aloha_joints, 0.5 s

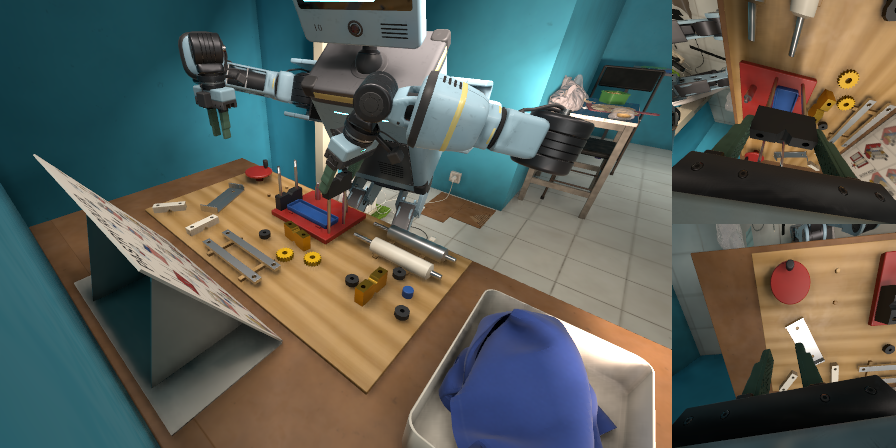R joints 144 71 -84 125 -71 106 -121, 400 -327 181, 0 0 -100, 3 100 0, 32. L joints 133 41 -82 116 -69 78 -24, 441 79 156, -7 -40 -92, 98 -18 0, 79. Torso joints 266. Base. Camera 1002 401 470, -72 -42 -55, -51 86 2
[2.329, 0.714, -1.426, 2.019, -1.204, 1.357, -0.423, 0.72, 2.515, 1.241, -1.459, 2.178, -1.236, 1.845, -2.118, 0.29, 0.266, 0.000, 0.000, 0.000]

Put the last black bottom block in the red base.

[2.285, 0.724, -1.458, 2.036, -1.248, 1.314, -0.444, 0.67, 2.515, 1.241, -1.459, 2.178, -1.236, 1.845, -2.118, 0.29, 0.266, 0.000, 0.000, 0.000]
